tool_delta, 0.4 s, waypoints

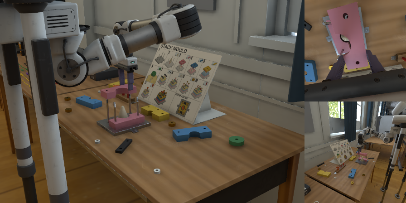R -114 408 1356, 0 100 1, -57 -1 82, 54. Base. Camera 564, -1 33 94, 100 2 0

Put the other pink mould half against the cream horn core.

R500502530499501500490 B500500500
